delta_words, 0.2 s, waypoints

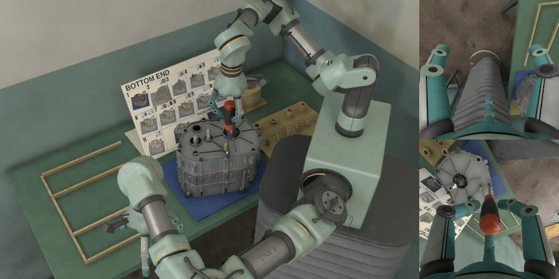R 62 923 1047, 0 100 1, -53 0 -85, 37, tips 0 -27 146, 23 13 146, -22 14 146. L -140 983 646, 0 100 1, -85 0 52, 142, tips 0 82 146, 71 -41 147, -71 -41 147. Base. Camera 1295, 0 70 71, 100 0 0

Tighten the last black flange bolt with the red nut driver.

R down 2 ccw 13 close 8t500504500i496498500m503497500 L right 0t500500500i500500500m500500500 B500500500
